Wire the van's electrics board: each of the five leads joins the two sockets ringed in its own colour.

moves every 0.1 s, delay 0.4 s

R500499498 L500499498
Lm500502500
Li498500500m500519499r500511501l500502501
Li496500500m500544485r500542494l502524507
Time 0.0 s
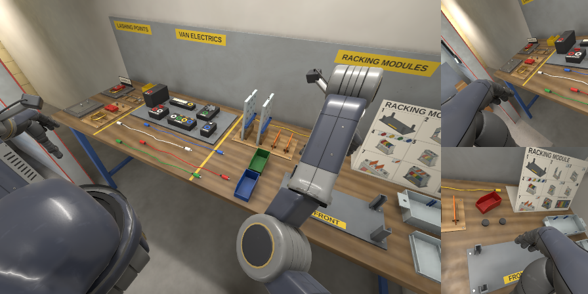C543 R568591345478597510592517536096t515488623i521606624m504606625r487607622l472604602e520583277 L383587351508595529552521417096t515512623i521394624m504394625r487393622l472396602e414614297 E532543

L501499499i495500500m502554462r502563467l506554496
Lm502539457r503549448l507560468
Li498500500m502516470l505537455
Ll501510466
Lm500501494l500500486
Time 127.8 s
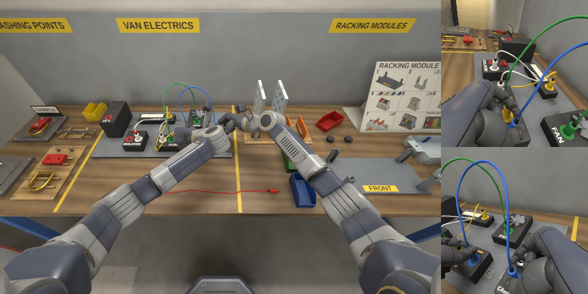C549 R495632383429569489482498598010t516529624i515565626m507543573r490539565l478539559e575609295 L467632384498568573600503500003t517464622i520437625m507455563r490457556l478458551e438612297 E500549

Rt500504500 Lt500495500i500504500
Rt501500500i500499500 Lt500496500i500504500
Rt501503499i501496499m500500498r500500498l500500498 L500500499t500496500i500504500
Rm500500497r500500497 Lt500499500i500502500
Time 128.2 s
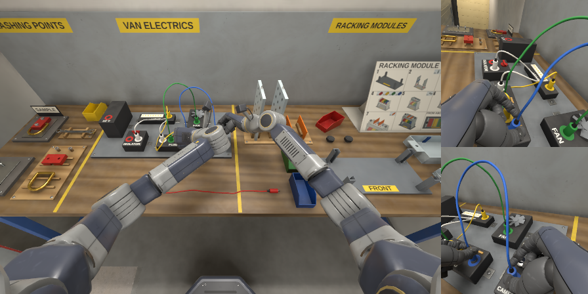C549 R496632383429569489482498598004t515532624i516559625m507543574r490540566l479539560e575609295 L467632384498568573600503500005t515467624i515437625m506457574r490460566l479461560e437612297 E500549

Rt500505499i501495499m500500497l500500497 Lt501497499i501504499m500500498r500500498l500499498
Rm500500497r500501498 Li501504498m500500497r500500497l501500497
Rr500501498l500501498 Lt500495498i501506498m500500497r500500497l501500497
Rt499503499m500501498 Li500504499m500500497r500500497l500500498
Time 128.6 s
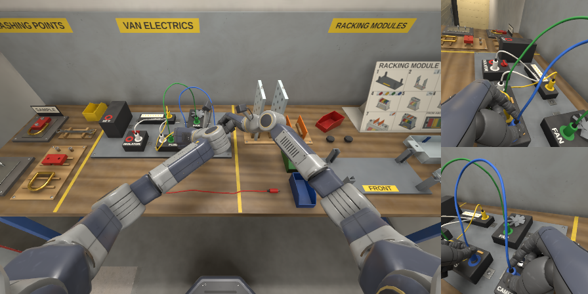C549 R496632383429569489482497598003t515533624i516558626m507543574r490540565l479539559e575609295 L467632384498568573600503500000t515463625i516440626m506456574r490460566l479461560e437612297 E500549

Lm500500497r500499498l500499498
Rr500500499l501500499 Lt499496499
Rt499505499i500495498 Lt499495499i501505499m500500498r500499499
R500503499502500500500t500506499i501494498m500500498r500501498l500500498 L500503497500500502500t499493498i501506498m500500498r500499498l500499499
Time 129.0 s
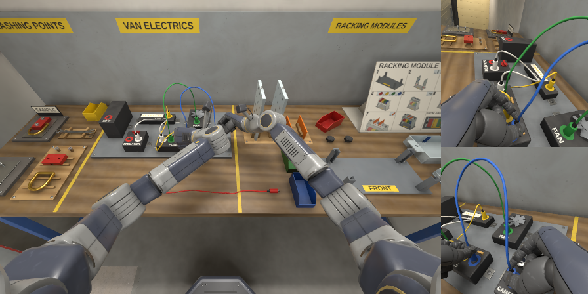C549 R495632383428569489482497598000t516535624i516556625m507543570r490541562l478540556e575609295 L467632384498568573600503500000t516462624i516442625m506456572r490460563l479461557e438612297 E500549

R499505498503500500500i501494498 L500505495500500503500t499492498i501507498m500500497l500499498
R499507498503500501500t499506498l500500499 L499508494500500503500t499491497i501508497m500500497r500499497
R499509498 L499510495499500503500i501509497m500500497l500499498
R499509499501500500500 Lt498491497m500500497r500499497l500499498
Lt497491497m500499498
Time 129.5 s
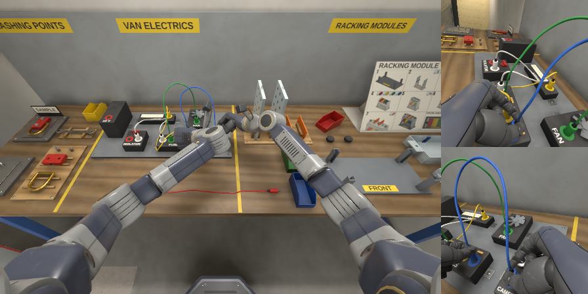C549 R496632383428569490482495598000t516535624i517556625m507544568r490542560l478540554e575610294 L467632383497568574600504500000t516461624i516443625m506456568r490459560l479459555e438612297 E500549

Lm500499498l500500499
hold
hold
hold
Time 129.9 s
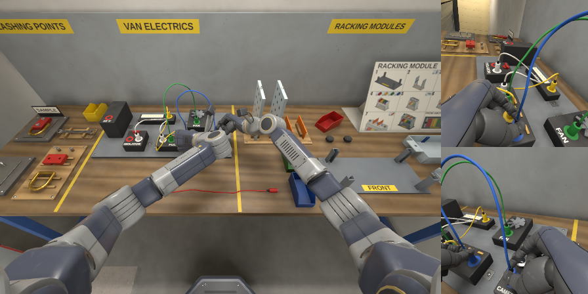C549 R495632384427568493483492598000t517536624i517556625m507544567r490542559l478540554e574611294 L467633383495567574600508500000t518460624i516443625m506456565r490458558l478458552e438613298 E500549

R498510498500499499500 L499510499499500501500
R498512498501499499500t496505499i500494498 L500512499
R498513498501500499500 L500513499498500502500t495492497r499499499l500500499
R499514498501500499500 L500514499t498491497
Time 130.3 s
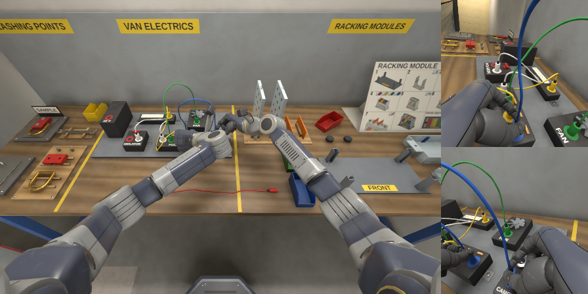C549 R495632384427568493483492598000t517536624i517556625m507544567r490542559l478540554e574611294 L467633383494567574600508500000t518460624i516443625m506455563r490458556l478458551e438613298 E500549

Rt498506498
L500514500497500500500
R499511499
hold
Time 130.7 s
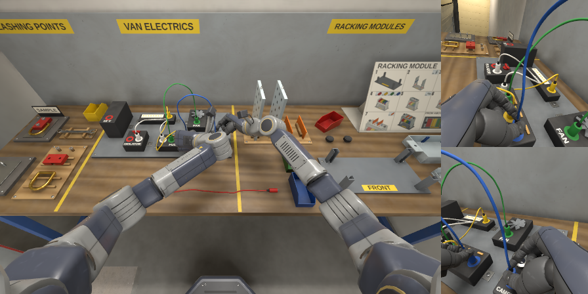C548 R495633384427568495483489598000t517536624i516556625m507544567r490542559l478540554e574613293 L467633383493566575599510501000t519460624i516443625m506455563r490457556l478458551e438613298 E500549

L500513500
hold
hold
L501514500497500500500
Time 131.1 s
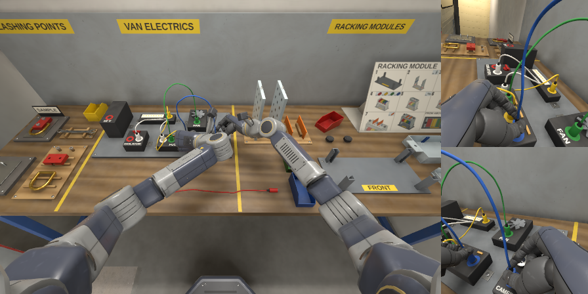C548 R495634384427568495483488598000t518536624i516556625m507544567r490542559l478540554e574613293 L467634383492566575599511501000t520460624i516442625m506455563r489457556l478458551e438613298 E500549

L501516500497500501500
L502517500497500502500
L502518500
L501518500497501500500
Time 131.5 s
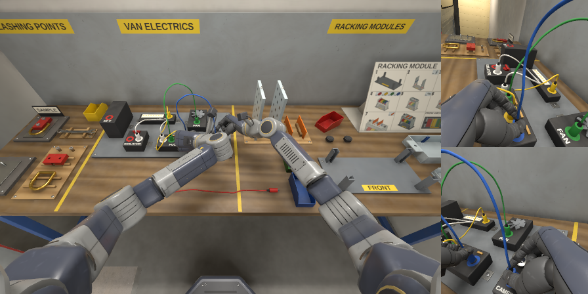C548 R495634384427568495483488598000t518536624i516556625m507544567r490542559l478540554e574613293 L467634383492566575599511501000t520459624i516442625m506455563r489457556l478458551e438613298 E500549

hold
hold
Rt496504499i501493498
hold
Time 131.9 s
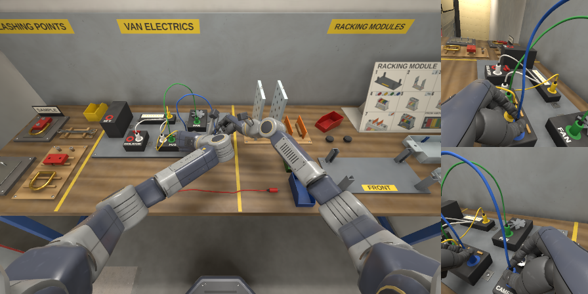C548 R495634384427568496483488598000t518536624i516556625m507544567r490542559l478540554e574613293 L467635383490565575599514501000t520459624i516442625m506455563r489457556l478458551e439613298 E500549

L501516498497500500500
L501518498497500501500
L501519498497500501500
L501520497496500501500
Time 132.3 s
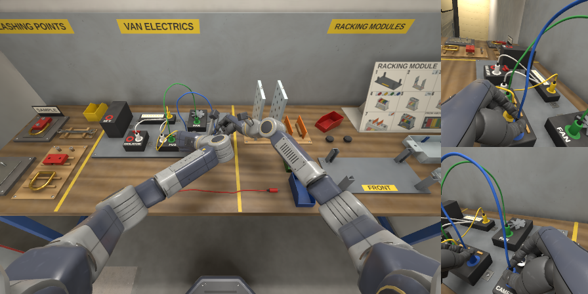C548 R495634384427568495483488598000t518536624i516556625m507544567r490542559l478540554e574613293 L467635383490565575599514501000t520459624i516442625m506455563r489457556l478458551e439613298 E500549

hold
hold
hold
L501521498496500499500
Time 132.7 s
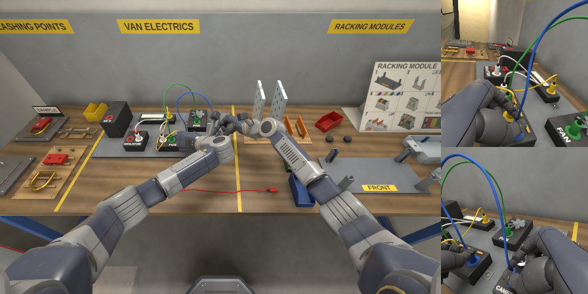C548 R495634384427568496483488598000t518536624i517556625m507544567r490542559l478540554e574613293 L467635383488564576599517501000t521459624i517441625m506455563r489457556l478458551e440613298 E500549

L501522497496500500500
L501523497
L501524497495500500500
hold
hold
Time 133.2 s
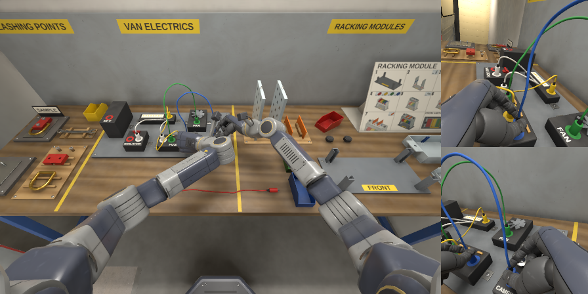C548 R495634384427568496483488598000t518536624i517556625m507544567r490542559l478540554e574613293 L467635383488564576598518501000t521458623i517441626m506455563r489457556l478458551e440613298 E500549

hold
R499505499t498502500i500496499 L500510498t497497499i500507498
R499499499t500501500i500499500 L499499499t500501500i500501500e497496504
R500499499t500498500i500501500 L499497500t500502500i500498500
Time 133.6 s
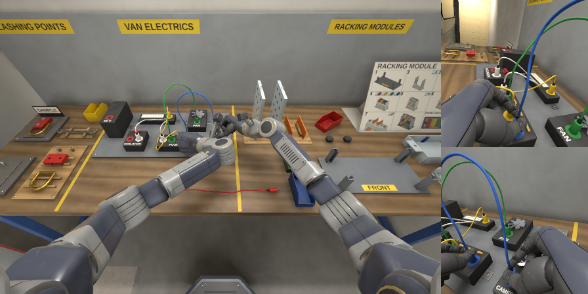C548 R495634384427568496483488598000t518536624i517556625m507544567r490542559l478540554e574613293 L468635383486563576598520501000t522457623i517439626m506455563r489457556l478458551e441613299 E500549

R500499498t500497500i500503500 Lt501503500i500497500
Rt500496500i500505500 Lt500504500i500496500
Rt499494500i499508500m500500502r500499502l500500501 Lt498508501i499494500m500501503r500501502l500501501
Rt498496500r500500502l500499503 L500499498t496509501i499497500m500501506r501504504l501503503
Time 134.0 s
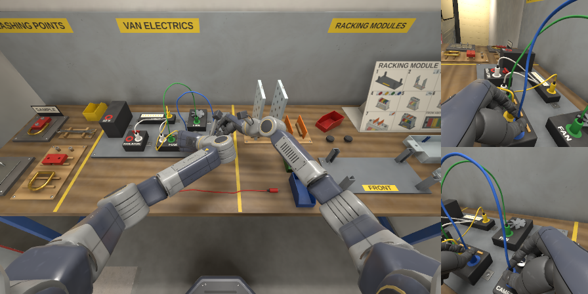C549 R495633383427568494482489598000t518536624i516557626m507544567r490542559l478540554e574612292 L468634382487566574598519500000t522458623i517439626m506455563r489457556l478458551e440612298 E500549

Rt498498500m500501503r499500503l500499504 Lt495507501i499500500r500501505l501501504
Rt498499500i499501500m500501503r499500503l501499504 Lt496505500i499502499m500500506r500501503l501501503
Rm500500502r500500502 Lt497503500m500500502r500499505l501500506
Rm499500502r500500502 L499500499500500498500m500500502
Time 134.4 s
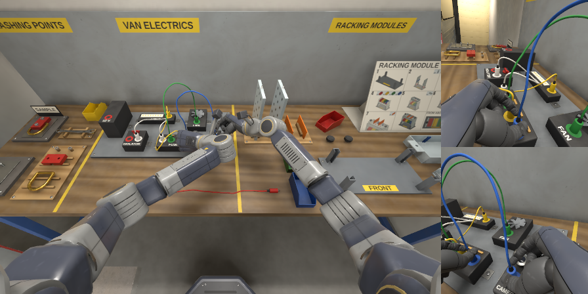C549 R495633382428569494482489598008t518530624i516563626m507544568r490541560l478540554e575613292 L468634382487567573598518500005t521464624i517433626m506455564r490458557l478459551e440612298 E500549

Rt499500500i500499500m499500502l500500501 L497499500500500494500m500500502
L495499501500500491500t499500500r500500502l500500501
Rr500499501 L495499502501500489500m500500502
Rm500499501 L496499501501500492500m500500502r500501501
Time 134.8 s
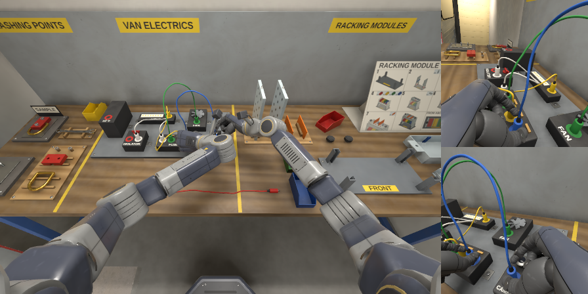C549 R495633382427569494482489598011t516529624i515566626m507545571r490541564l479539559e575613291 L468634381487567573598518500010t516471624i516435625m506456570r490459563l479461557e440612298 E500549

Rr500499501 L498499499500500496500
Rm500499501
Rm500500501 Lm500500501
Lt500496500i500504500
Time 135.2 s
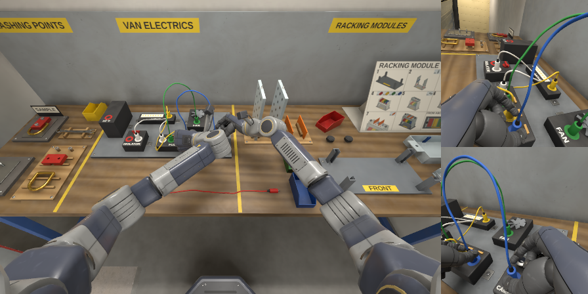C549 R495633382427569494482489598011t515529624i515565626m506544573r490541565l479539559e575613291 L466634382497568574600504501011t515471624i516435625m506456573r490459566l479461559e437613296 E500549

hold
Lt500496500i500504500
Lt500496500i500504500
Li500504500
Lt499501500i500504500
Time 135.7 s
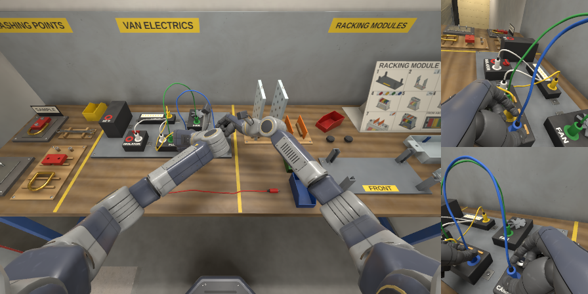C549 R495633382427569494482489598010t515529624i515565626m506544574r490540566l479539559e575613291 L466634382498568573600503500009t515470624i516435625m506456574r490460566l479461559e437613296 E500549

Li500504500
Li501505500
Lt500497499i500502499
Lt500495499i500503499m500500498r500500498l500500499
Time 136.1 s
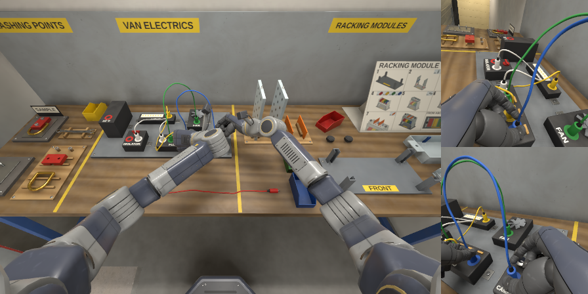C549 R495633382427569494482489598011t515529624i515565626m506544574r490540566l479539559e575613291 L466634382498568573600503500002t516466624i516441625m506456574r490460566l479461559e437613296 E500549

Lm500500497r500500497l500500497
Lt500495499i501503499m500500497r500500497
Li501504498m500500497r500500497l501499498
Lm500500497r500499498l501499498
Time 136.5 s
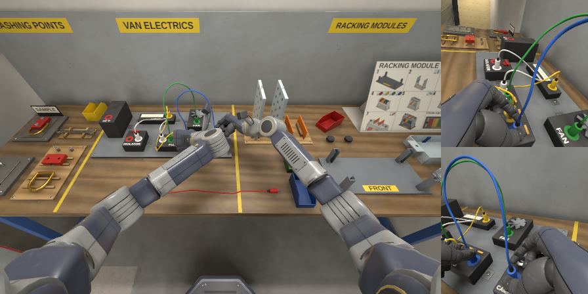C549 R495633382427569494482489598011t515529624i515565626m506544574r490540566l479539559e575613291 L466634382498568573600503500002t515467624i516444625m506456574r490460566l479461559e437613296 E500549

Li500504499
L500501499500500501500
L500504499500500502500m500500499r500500499
L500506498500500503500t499496499i501505498m500500499
L500509498500500503500t499495499m500500498r500499498l500500499
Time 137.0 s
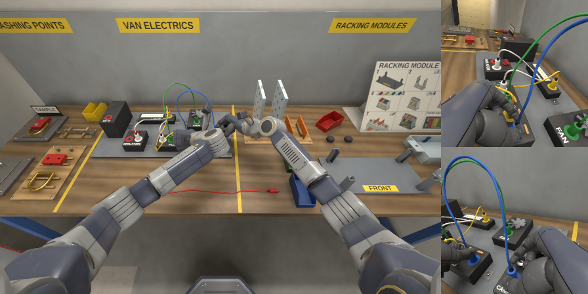C549 R495633382427569494482489598011t515529624i515565626m506544574r490540566l479539559e575613291 L466634382498568573600503500000t516465624i517445625m507456569r490459561l479460555e437613296 E500549

L500509498499500503500t498494498i501506498m500500498l500499498
L499509498t498493498m500500497r499499498
Lt497492498i501508498m500500497r499499498l500499498
Li501508497r500499498
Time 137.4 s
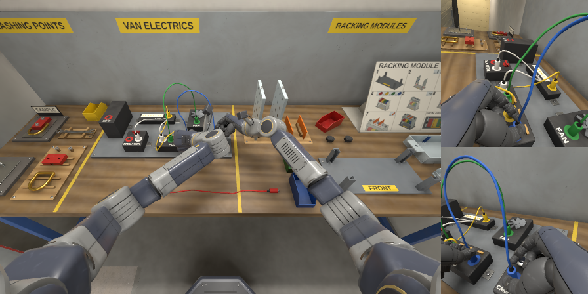C549 R495633383427569494482489598011t515529624i515565626m506544574r490540566l479539559e575613292 L466634382496567574600506500000t517465624i516445625m507456568r490459560l479460555e437614296 E500549

Lm500499498r500499498l500500498
Lt496492497l500500499
hold
L499506499t498496499i500504499
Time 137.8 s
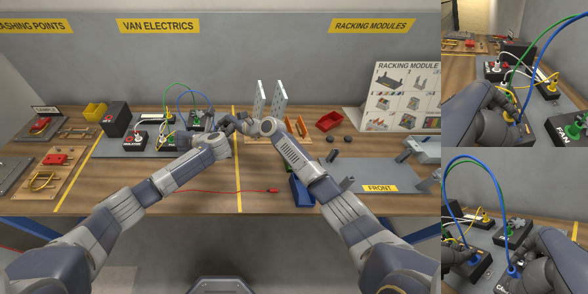C549 R495633383427569494482489598011t515529624i515565626m506544574r490540566l479539559e574613292 L466634383494567574600508500000t518464624i517445625m507456565r490458558l478458552e437613296 E500549

L499501499t500500501i500501500m500501501
L499499499t500502500i500499500
Lt500503500i500497500
Lt500504500i500496500
Lt499506500i499493500m500500502r500501502l500500501
Lt497506500i498494500m500502504r500503504l500501503
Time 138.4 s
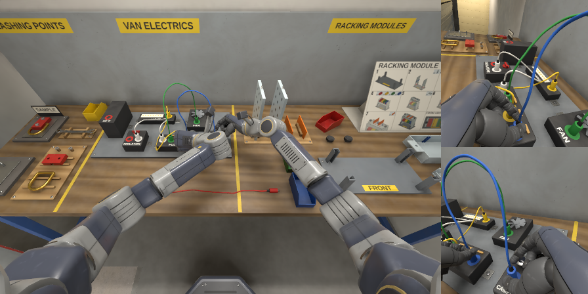C549 R495633383427569494482489598011t515529624i515565626m506544574r490540566l479539559e575613292 L466634382494568574600508500000t518464625i517444625m507455564r490457556l478458551e438613296 E500549

Lt497503500m500501507r500502506
Lr500501505l501502505
R501499499t500498500i500502500 L500498498500501500500i500499500m500499504r500500504l500500503
R504498499500500499500 L500497494500502501500m500500502l500500503
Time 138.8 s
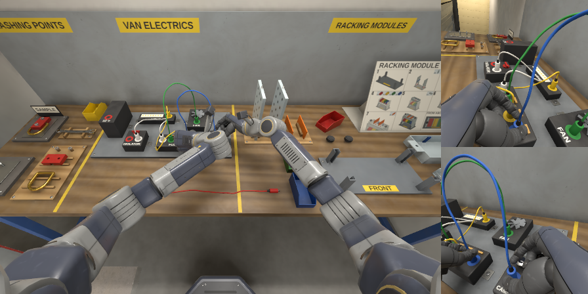C549 R495633382427569494482489598011t515529624i515565626m506544574r490540566l479539559e575613291 L466634382494568573600508500007t518470624i516438625m507456565r490458558l478459552e438613296 E500549

R509495499500500498500e507495502 L500495490500504502500m499500502r500500502
R514493499500500497500e510493502 L500493485499506504500m499500502r500500502e488503494
R517491498500501495500t500498500i499502500 L498491482498509506500t500503500i500497500l501500501e483503492
R517490495501501494500 L495489482497512507500
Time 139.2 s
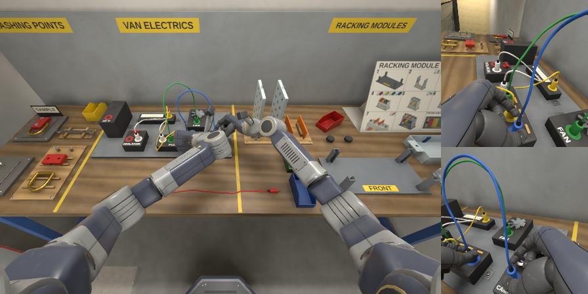C549 R496633382428569494482489598012t515528624i515566626m506544574r490540566l479539559e575612291 L467634381495568573600508499011t515472624i515435625m507457572r490460564l478460557e437614295 E500549

R515489493501501492500i500501500 L493488484497514507500
R512489491500501491500 L491489487497516508500l500501501
R510489489500501490500 L489489489496517508500
R510489488500502490500 L489489490496516508500e472498486
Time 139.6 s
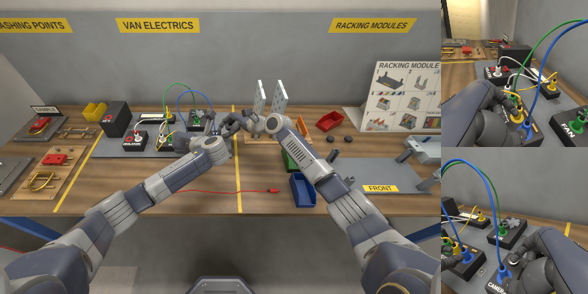C549 R502630382432573495483490598015t515526624i515567626m506544574r490540566l479539559e580610291 L466631375498569572598515488013t515473624i516434625m506457574r490460566l478460558e430616292 E500549

R510489488500502490500 L489488490496516508500e472496487
R509489489501501490500 L489488490496517508500e472495486
R509489489501501490500 L489488490496517508500e473494485
R509489488500501490500 L489488490497516508500e473491485
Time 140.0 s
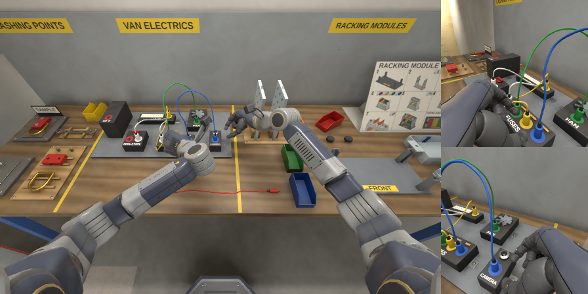C549 R507626379441580496483492598016t515525624i515568626m506544574r490540566l479539559e584608291 L463627370506573568591524467015t515475624i516432625m506457574r490460566l478461559e421617286 E500549

R510490488500501490500 L489489490496516508500
R510490488500501490500 L490489490496516508500
R511491489500501489500 L491490490495515509500
R512494489500502488500 L492492491494514510500
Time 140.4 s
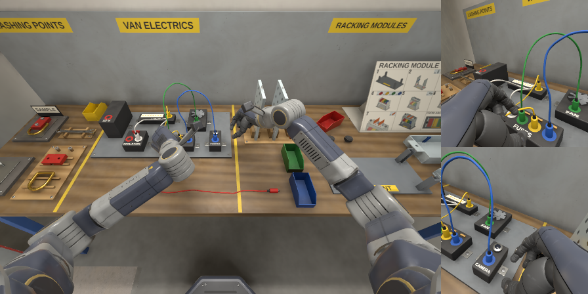C549 R513622374455589499485494599016t515525624i515568626m506544574r490540566l479539559e589603292 L458621366513579560574532442015t515475624i516432625m506457574r490460566l478461559e406614278 E500549

R515497489501502488500 L495495492492511511500
R517500488501502487500 L497497492490509512500e488478511
R519502488500502486500 L499499492490507513500e492477516
R520503489500502486500e508488501 L500501492489506514500
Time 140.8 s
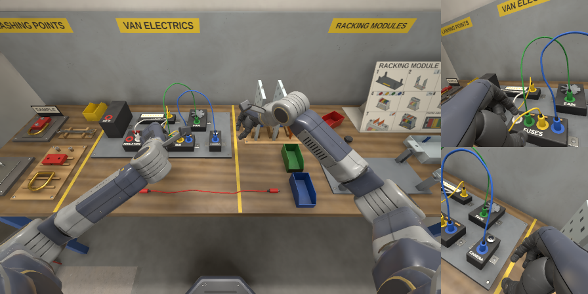C549 R517618370467595499485496599016t515525624i515568626m506544574r490540566l479539559e591600293 L454618362516583553557536426015t515475624i516432625m506457574r490460566l478461559e398610274 E500549

R520504489500502486500 L501502492489506514500
R520504489501502486500 L500501493489506514500
R519505489501501485500 L500502493489506514500
R520505489500502485500 L500502492489506514500
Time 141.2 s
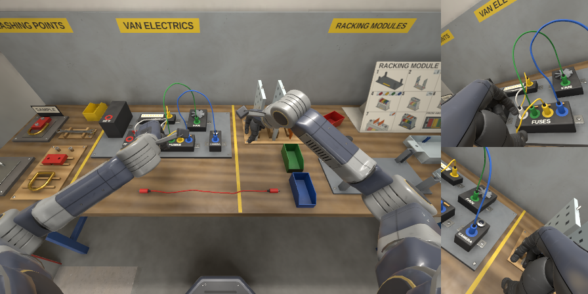C549 R526619365489599501488498599016t515525624i515568626m506544574r490540566l479539559e595595293 L452617358505593537537533413015t515475624i516432625m506457574r490460566l478461559e393599280 E500549

R520505489500502486500 L500502492489506514500
R519505488500502486500e505491501 L500502492489506514500
R520506488501502485500 L501505493490505515500
R521508489501502485500 L500509494490505515500e511485518
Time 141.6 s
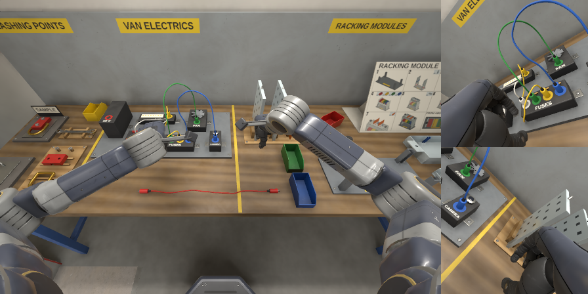C549 R536621360511599502491499600016t515525624i515568626m506544574r490540566l479539559e597592292 L451619354487597522522524406015t515475624i516432625m506457574r490460566l478461559e394592287 E500549

R521512488500502484500 L500514495491505516500
R521515487500503483500 L499519497493505517500
R519516488501503484500 L499521499494504516500
R517516489501502485500 L498521500496503514500
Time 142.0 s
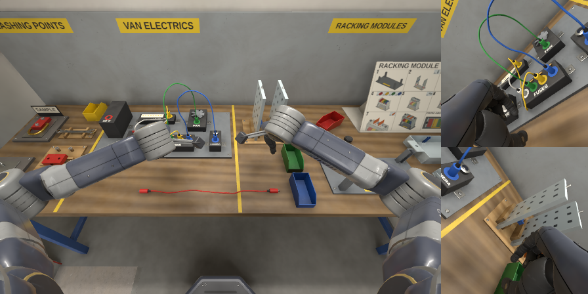C549 R544623356530596502494500600016t515525624i515568626m506544574r490540566l479539559e599590292 L451620351470595510511514402015t515475624i516432625m506457574r490460566l478461559e396587292 E500549

R514514491500501488500 L499518499497502511500
R510510494500501492500e500497502 L499513499498501508500
R506505496500501496500 L500507499499501504500
L500502499
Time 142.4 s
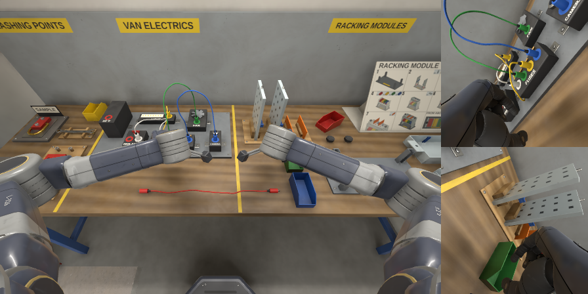C549 R555630351554584501498500600016t515525624i515568626m506544574r490540566l479539559e600589292 L449628350446584501502503400015t515475624i516432625m506457574r490460566l478461559e403584300 E500549

hold
R499499499500500500500 L500499499500500500500
hold
B496503500
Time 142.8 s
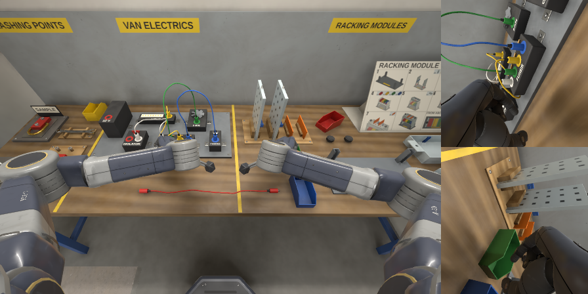C549 R559633349562578501499500600016t515525624i515568626m506544574r490540566l479539559e600588292 L449633350437578500500500400015t515475624i516432625m506457574r490460566l478461559e405584301 E500549

B487510501
B474519501
B465526502
R496496495 B462528502
B467524502
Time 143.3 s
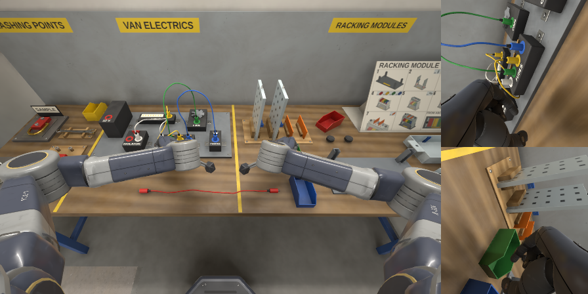C549 R559633348562578500499500600016t515525624i515568626m506544574r490540566l479539559e599588290 L448633350437578500500500400015t515475624i516432625m506457574r490460566l478461559e404584299 E500549

B479516501
B493506500
hold
hold
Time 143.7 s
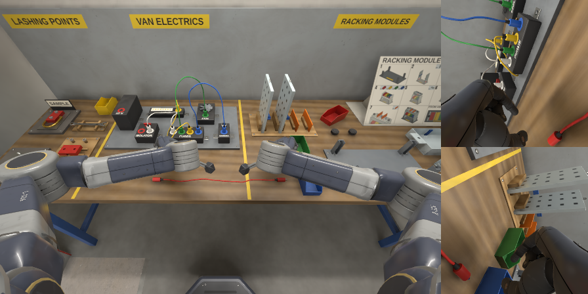C549 R559632349563578501499499600016t515525624i515568626m506544574r490540566l479539559e600588291 L449632350438578501500501400015t515475624i516432625m506457574r490460566l478461559e405584301 E500549

hold
hold
hold
hold
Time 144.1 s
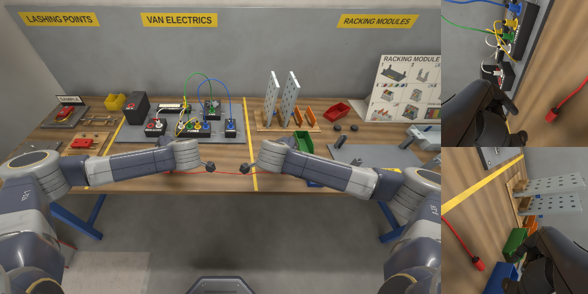C549 R559634349562578500499500600016t515525624i515568626m506544574r490540566l479539559e600588292 L449633350437578500499500400015t515475624i516432625m506457574r490460566l478461559e406584301 E500549

hold
hold
hold
R500503498 L500504498
